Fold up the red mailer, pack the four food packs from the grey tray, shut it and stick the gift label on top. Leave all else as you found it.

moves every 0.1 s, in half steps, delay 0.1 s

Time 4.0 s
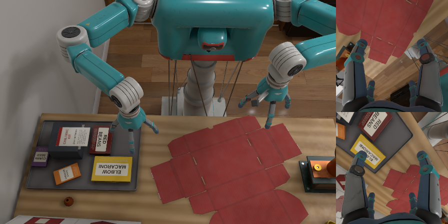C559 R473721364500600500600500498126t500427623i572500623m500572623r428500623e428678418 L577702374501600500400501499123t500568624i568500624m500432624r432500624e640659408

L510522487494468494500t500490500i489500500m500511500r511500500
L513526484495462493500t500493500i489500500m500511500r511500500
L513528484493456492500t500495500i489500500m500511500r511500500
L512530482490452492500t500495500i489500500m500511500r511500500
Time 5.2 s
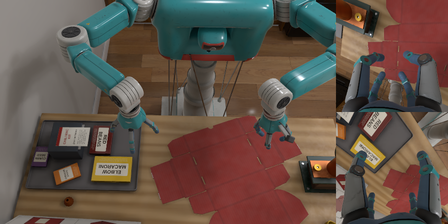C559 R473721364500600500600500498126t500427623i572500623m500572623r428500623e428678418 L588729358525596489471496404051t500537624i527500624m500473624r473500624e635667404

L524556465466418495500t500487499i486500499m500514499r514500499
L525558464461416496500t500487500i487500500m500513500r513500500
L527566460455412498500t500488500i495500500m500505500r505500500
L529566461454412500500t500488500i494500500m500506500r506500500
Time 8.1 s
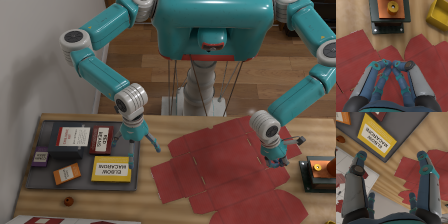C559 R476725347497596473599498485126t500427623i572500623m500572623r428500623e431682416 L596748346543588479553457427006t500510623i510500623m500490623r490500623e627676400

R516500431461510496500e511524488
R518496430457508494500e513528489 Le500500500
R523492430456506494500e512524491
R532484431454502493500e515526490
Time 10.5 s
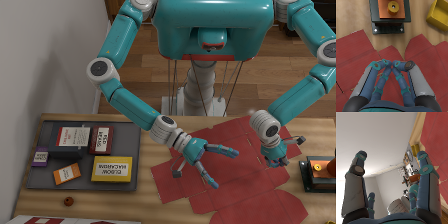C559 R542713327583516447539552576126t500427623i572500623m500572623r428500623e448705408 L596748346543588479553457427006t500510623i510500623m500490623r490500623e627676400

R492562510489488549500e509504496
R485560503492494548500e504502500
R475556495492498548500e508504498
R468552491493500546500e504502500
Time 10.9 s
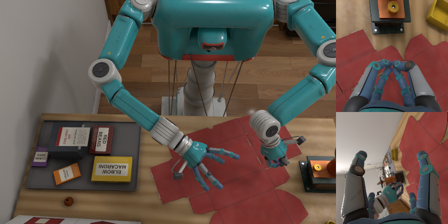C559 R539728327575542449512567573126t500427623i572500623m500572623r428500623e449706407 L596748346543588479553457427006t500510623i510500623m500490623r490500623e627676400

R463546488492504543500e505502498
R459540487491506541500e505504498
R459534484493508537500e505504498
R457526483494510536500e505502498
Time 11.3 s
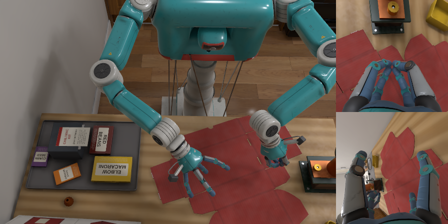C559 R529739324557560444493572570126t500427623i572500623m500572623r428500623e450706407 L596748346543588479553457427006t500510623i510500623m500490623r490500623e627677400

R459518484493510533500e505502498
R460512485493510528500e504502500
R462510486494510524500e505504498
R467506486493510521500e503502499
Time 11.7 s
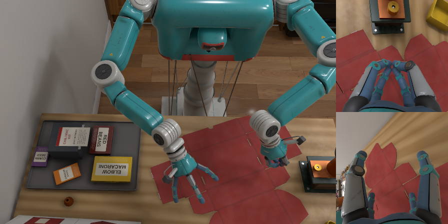C559 R520743320538568437482572567126t500427623i572500623m500572623r428500623e451707407 L596748346543588479553457427006t500510623i510500623m500490623r490500623e628676400

R472504489495510518500e503500499
R477500492497508514500e502498501
R482498495496506511500e502502501
R488498498498504508500
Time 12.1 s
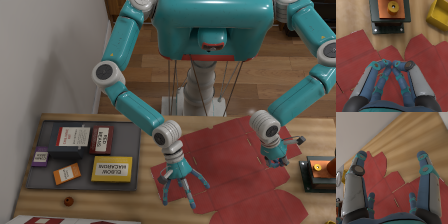C559 R515744317527569433478572566126t500427623i572500623m500572623r428500623e452707407 L596748346543588479553457427006t500510623i510500623m500490623r490500623e628676400

R493498501
R497496501499500502500
hold
hold
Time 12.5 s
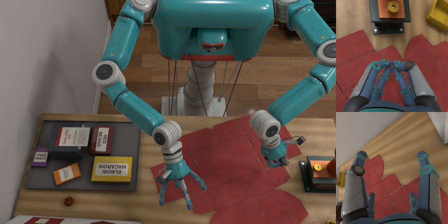C559 R513744317524570432477572566126t500427623i572500623m500572623r428500623e452707407 L596748346543588479553457427006t500510623i510500623m500490623r490500623e628676400

hold
hold
R501494503
hold
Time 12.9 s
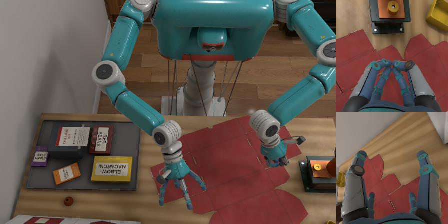C559 R513744317524570432477572566126t500427623i572500623m500572623r428500623e452707407 L596748346543588479553457427006t500510623i510500623m500490623r490500623e628676400

R501494503
hold
hold
hold
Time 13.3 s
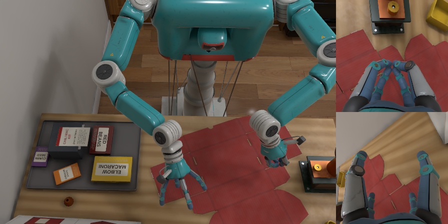C559 R513743317524570432477572566126t500427623i572500623m500572623r428500623e452707407 L596748346543588479553457427006t500510623i510500623m500490623r490500623e628676400

R499496502t500507500i493500500m500493500r507500500
Rt500512500i488500500m500488500r512500500
R499498502t500511500i489500500m500489500r511500500 L505500503
R500500500t500509499i490500499m500490499r510500499 L509504505
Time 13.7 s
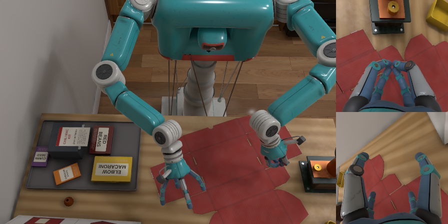C559 R513743317524570432477572566114t500436624i563500624m500563624r437500624e452707407 L596748346543588479553457427006t500510623i510500623m500490623r490500623e628677400

R502502497t500506500i490500500m500490500r510500500 L517510507
R504504493t500505500i489500500m500489500r511500500 L525514509
R503506490t500505500i490500500m500490500r510500500 L533518511
R503508490t500506500i496500500m500496500r504500500 L541524513
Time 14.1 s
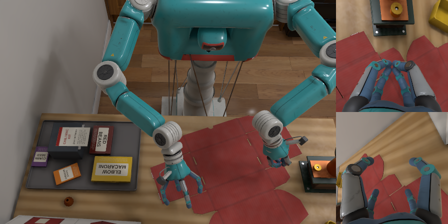C559 R514745315524570432477572566094t500444623i552500623m500552623r448500623e454707406 L601751348543588479553457427006t500510623i510500623m500490623r490500623e632678401

R505510487t500508500i496500500m500496500r504500500 L546530516
R508512486t500499500i496500500m500496500r504500500 L546530516
R507514483t500508500i481500498m500481498r519500498 L530518512
R507514483t500503500i499500500m500499500r501500500
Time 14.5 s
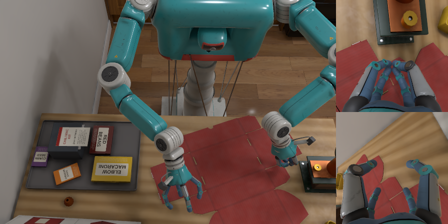C559 R515748312524570432477572566083t500449623i546500623m500546623r454500623e458708405 L610758351543588479553457427006t500510623i510500623m500490623r490500623e640680403

R504508489i498500500m500498500r502500500
Ri508500500m500508500r492500500
Ri505500500m500505500r495500500
hold
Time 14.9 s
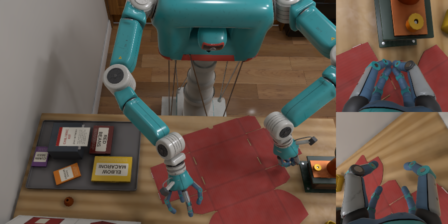C559 R516750310524570432477572566076t500453623i543500623m500543623r457500623e461709405 L611758351543588479553457427006t500510623i510500623m500490623r490500623e640680403

R500500500 L502498501
R505522496 L514512499500498500500
R508544493 L526526498
R507546495 L526534498
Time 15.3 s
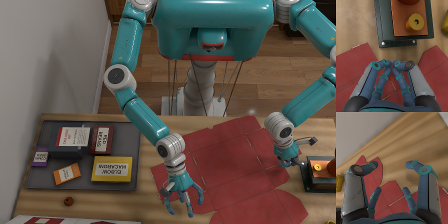C559 R516754309524570432477572566079t500453623i546500623m500546623r454500623e464711405 L613760351543588480554457428006t500510623i510500623m500490623r490500623e641681403

R504536497 L519534499
R501520503498498499500 L510524503
R498510508 L503516506
R496506511500500500500m500505501 L497508510
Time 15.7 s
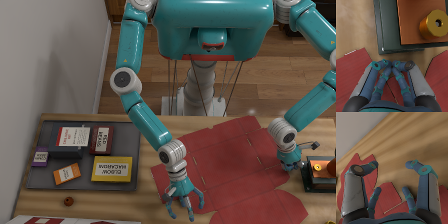C559 R517760309525569432476572565075t500453623i546500623m500542623r454500623e465714405 L616767351543588480554457428006t500510623i510500623m500490623r490500623e642685403

R496504516m500507501 L495502513
R492504523500502500500m500510501 L496498516
R489502528500504500500m500512501 L495498518500502500500m500498501
R484502537500506500500m500514500 L495498518500506500500
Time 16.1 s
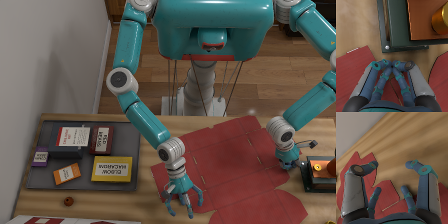C559 R516761312524569432477572565072t500453623i546500623m500539623r454500623e460715407 L615768353543588479554457428005t500510623i510500623m500492622r491500623e642685403

R480502548500508500500m500515500 L493498517500508500500m500497501r499500500
R476504560502512501500m500516500 L491498520500510500500
R473504569502514501500m500517500 L489498524500512500500
R471504577502514501500m500518499 L488498525500514500500m500496502
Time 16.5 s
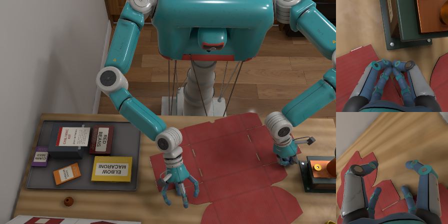C559 R512760322519569430481572566073t500453623i546500623m500540623r454500623e448718411 L613768357542588476549457424005t500510623i510500623m500492622r490500623e644683404

R469504584501514498500m500519499e465512517 L487498527500516500500e503486502
R466506589501516498500m500519499e447518534 L484498528500516500500m500495503r499500501
R466506593500516500500m500519499 L483500530500516500500
R469508593502516501500m500519499 L483500530500516500500m500495502r501500500
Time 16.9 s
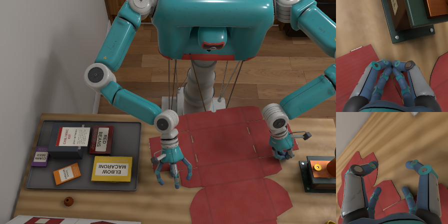C559 R505760340512569428489573568076t500453623i546500623m500542623r454500623e437721418 L610768363538588472539457419005t500510623i510500623m500492623r490500623e645681405

R471506589502516501500m500520499 L483500530500514500500
R474506584502516501500m500521498 L484500528500514500500m500494502
R475506578502516501500m500521498 L484500525500514500500
R480506569502512501500m500522498 L486500522500510500500m500493503r499500500
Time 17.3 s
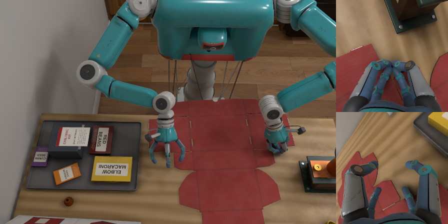C559 R500760358503569428497572569077t500453623i546500623m500543623r454500623e431725424 L607768369535588467530457415005t500510623i510500623m500492622r490500623e646680405

R484508557502510501500 L488500518502508501500
R487508543502508501500m500522498 L490500513500506500500m500492503
R491506529 L493498508500504500500
R494496515502502501500e495494502 L496488500
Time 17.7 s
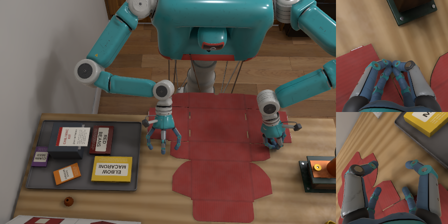C559 R497760368499569428502572569077t500453623i546500623m500544623r454500623e428726427 L604767372533588466525457413005t500510623i510500623m500492622r490500623e646680405

R496486503m500523498e497486494 L498474495m500492503
R497478498 L500460496m500496501
R498476499m500514498 L500458500m500503499
R500482500m500507498 L499470502m500505498
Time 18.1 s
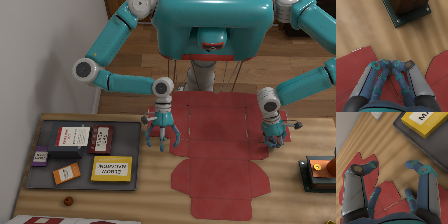C559 R496757368498570428502572570095t500453623i546500623m500561622r454500623e428723425 L604762371533588466525457413012t500510623i510500623m500485625r490500623e647676406

R500490500m500490501 Le497488501
Rm500483502 L500496500m500503499
Rm500484502
Rm500489501
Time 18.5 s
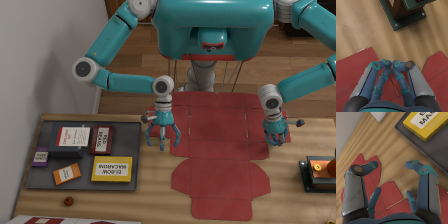C559 R496755368498570428502572570085t500454623i546500623m500552623r454500623e428723425 L604759371533588466525457413007t500510623i510500623m500489623r490500623e647675407

hold
hold
L500500500
hold
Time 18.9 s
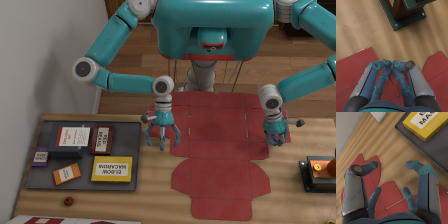C559 R496755368498570428502572570080t500453623i546500623m500547623r454500623e428723425 L604760371533588466525457413007t500510623i510500623m500490623r490500623e647675407

hold
hold
R502498501
R505498496 L499496502500502500500 B498500497
R505496491500498500500 L496496500 B496500494
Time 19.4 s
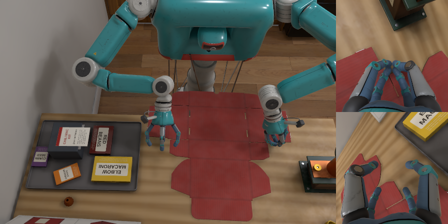C559 R497755368498570428502572570080t500453623i546500623m500546623r454500623e428723425 L604760371533588466525457413007t500510623i510500623m500490623r490500623e646675407

R506496490 L490496497500502500500 B495500489
R505496487 L486496497500504500500 B494500485
R510498483500498500500 L484498496 B492499483
R515496477498496499500 L486498497498502499500 B490499481
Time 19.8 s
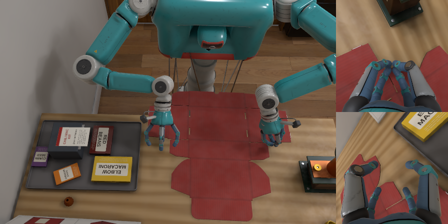C559 R495755368497570428503572570080t500453623i546500623m500546623r454500623e428723431 L598760371531588464519458412007t500510623i510500623m500490623r490500623e642675405

R520496472498494499500 L489496499498502499500 B489498479
R521498471500492500500 L489496499500502500500 B489497477
R523498467500492500500 L489498499 B488497474
R524496465500494500500 L487498499500502500500 B487496471
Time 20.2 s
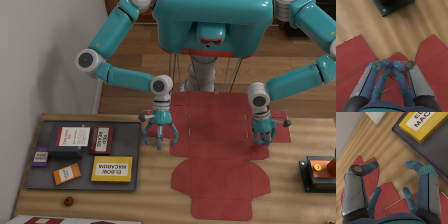C559 R494755369497569428503572569080t500453623i546500623m500546623r454500623e430722438 L591760372529588462514457411007t500510623i510500623m500490623r490500623e637676404

R523496467500494500500 L486496501500504500500 B487496469
R525496468500494500500 L488496500 B488495467
R522498469500494500500 L489498499 B488494467
R522498469500492500500 L494498499 B489493468
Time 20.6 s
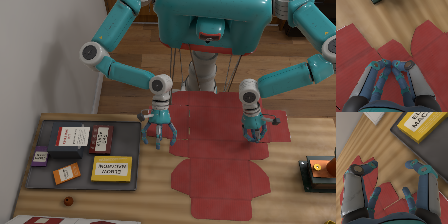C559 R493755369496570428504572570080t500453623i546500623m500546623r454500623e434722445 L582760375526588460507457410007t500510623i510500623m500490623r490500623e630676404

R526496471500492500500 L496498503 B490493467
R525496472500494500500 L498498503 B491492470
R525498475498494499500 L503498504 B492491473
R524498481497494501500 L509496505 B494490476
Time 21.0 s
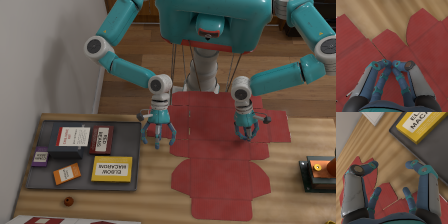C559 R492755369496570428504572570080t500453623i546500623m500546623r454500623e437721452 L576760377524588459502457410007t500510623i510500623m500490623r490500623e626676404

R522496485499494502500 L510496506499498502500 B496490480
R518496487500494500500 L511498504500496500500 B498489485
R519498490 L513498505500496500500
R516498493500496500500 L517498507500496500500 B501488496
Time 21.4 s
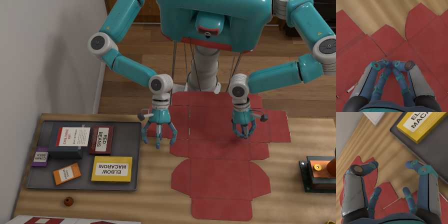C559 R493755370496569428504572569080t500453623i546500623m500546623r454500623e440721455 L574760379523588459501457410007t500510623i510500623m500490623r490500623e625676403

R510496490 L521498507500494500500 B500487503
R506496490500498500500 L522496505500494500500 B499487507
R499496493 L521496507500496500500 B497488510
R488496493500502500500 L517496507500496500500 B496488513
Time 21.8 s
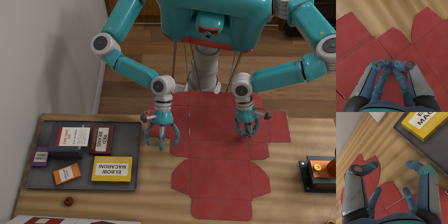C559 R497755368498570428501572570080t500453623i546500623m500546623r454500623e443720452 L581760382525588460505457410007t500510623i510500623m500490623r490500623e632676407

R481496494500504500500 L513496505 B495489512
R469498494500506500500 L509498500 B494490515
R464498494500506500500 L510498503500498500500 B493490516
R462496495498508499500 L509496505 B492491516
